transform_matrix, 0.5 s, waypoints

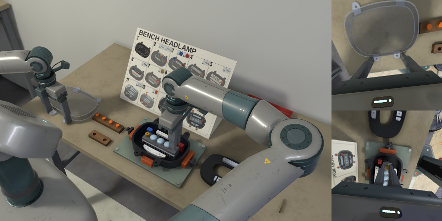R 502 -37 76, 0 0 -100, -99 -11 0, 14. L 366 430 14, 0 -1 -100, 10 -99 1, 98. Camera -14 -396 840, 57 44 -70, 63 -78 2
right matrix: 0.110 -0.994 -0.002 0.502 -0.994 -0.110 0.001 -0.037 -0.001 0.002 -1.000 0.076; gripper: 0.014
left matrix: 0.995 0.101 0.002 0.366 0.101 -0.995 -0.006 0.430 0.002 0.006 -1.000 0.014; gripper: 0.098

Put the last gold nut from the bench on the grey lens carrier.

right matrix: 0.109 -0.994 -0.004 0.502 -0.994 -0.109 0.002 -0.037 -0.003 0.003 -1.000 0.070; gripper: 0.000
left matrix: 0.994 0.113 0.004 0.365 0.113 -0.994 0.000 0.431 0.004 0.000 -1.000 0.015; gripper: 0.087
